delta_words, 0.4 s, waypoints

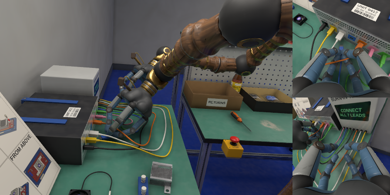R -46 394 927, -55 56 -62, 11 78 61, 36, tips 0 -28 179, 28 0 179, 0 27 179, -27 0 179. L -83 423 671, -60 70 -39, -80 -51 32, 6, tips 0 13 178, 12 1 178, 1 -13 178, -13 1 178. Camera 454, 3 39 92, 100 -8 0

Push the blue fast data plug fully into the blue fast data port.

Rt500500500i500500500m500500500r500500500 L right 2 up 6 away 1 tipaway 0 close 6t500499499i497500498m499504498r504499498
